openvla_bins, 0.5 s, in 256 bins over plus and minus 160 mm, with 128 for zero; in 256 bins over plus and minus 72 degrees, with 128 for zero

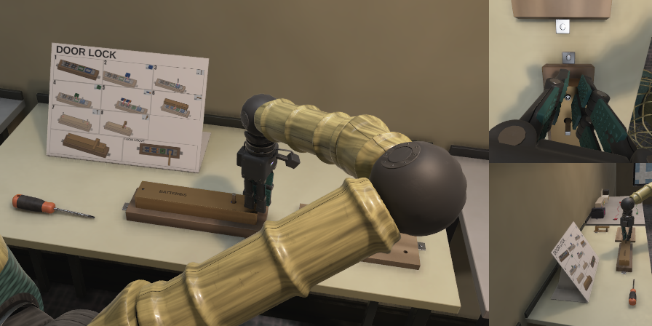R 31 85 1230, -2 79 61, -43 55 -72, 16. Base. Camera 910, 5 -79 -62

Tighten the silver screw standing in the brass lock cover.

127 123 134 132 50 66 36 128 128 128
